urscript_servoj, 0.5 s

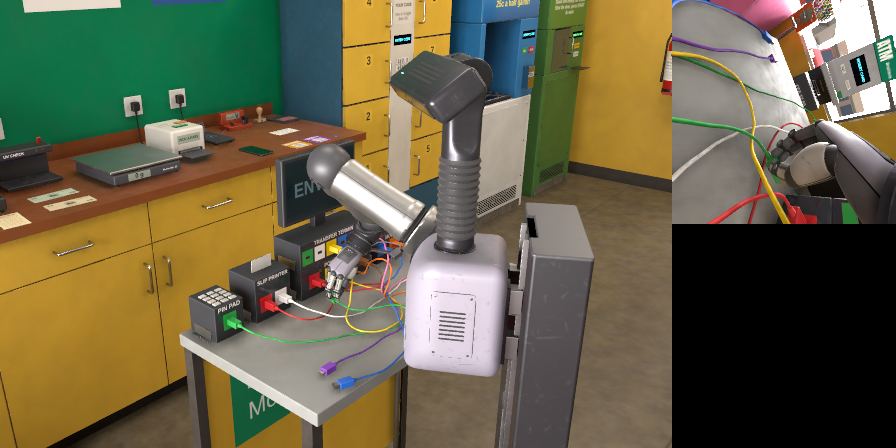R joints 122 6 -61 120 -94 90 -7, 328 -350 892, 26 -4 -96, 41 91 7, 5, tips 13 33 103, 20 47 104, 6 53 107, -9 36 47. Torso joints 742. Base. Camera 21 1026 1617, 20 -91 -36, -98 -22 -1
servoj([2.1233, 0.1121, -1.0663, 2.0954, -1.6348, 1.5679, -0.1266])
rq_move(240)
set_thumb([0.013, 0.033, 0.103])
set_index([0.020, 0.047, 0.104])
set_middle([0.006, 0.053, 0.107])
set_ring([-0.009, 0.036, 0.047])
set_torso([0.742])
set_base([0.000, 0.000, 0.0000])

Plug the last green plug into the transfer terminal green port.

servoj([2.0725, 0.1549, -1.0129, 2.0692, -1.5921, 1.5360, -0.1609])
rq_move(255)
set_thumb([0.013, 0.039, 0.101])
set_index([0.019, 0.044, 0.103])
set_middle([0.005, 0.047, 0.105])
set_ring([-0.009, 0.037, 0.047])
